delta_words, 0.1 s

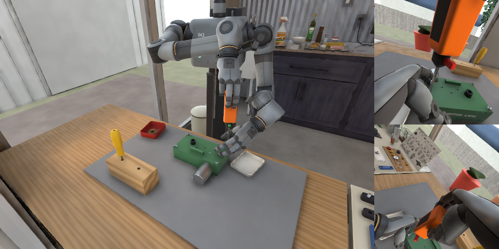R 135 276 589, 0 100 0, -15 0 -99, 36, tips 16 20 123, 26 73 125, 6 73 125, -14 43 56. L 115 462 599, -75 61 26, 33 1 94, 80, tips 17 1 124, 28 -95 125, 6 -95 125, -13 -40 66. Camera 548, -2 53 85, 100 4 0

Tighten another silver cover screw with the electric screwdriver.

R up 1 near 1 close 15t503531490i499483496m500484494r500500500 L down 3 tipaway 1 open 1t500500500i500500501m500499501r500500500
